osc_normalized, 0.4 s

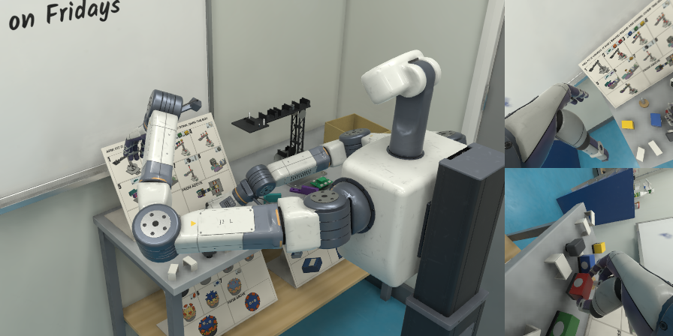R 587 125 48, 56 0 -83, 1 100 0, 26, tips 15 19 124, 15 75 125, 6 44 67, -10 40 59, -21 40 54. L 599 309 332, 0 0 -100, -100 0 0, 96, tips 15 12 123, 21 -106 124, 4 -106 125, -13 -107 122, -28 -104 102. Base. Camera -548 979 1039, 65 -58 -48, -66 -75 1

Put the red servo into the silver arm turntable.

[0.040, -0.346, 0.302, -0.009, -0.040, 0.000, 0.78, 0.000, 0.000, 0.000, 0.000, 0.000, 0.000, 0.000, 0.003, -0.016, -0.003, 0.005, -0.007, -0.003, 0.008, -0.014, 0.000, 0.000, 0.000, 0.000, 0.000, 0.000, -1.00, 0.000, 0.000, 0.000, 0.000, 0.000, 0.000, 0.000, 0.000, 0.000, 0.000, 0.000, 0.000, 0.000, 0.000, 0.000, 0.000, 0.000, 0.000]
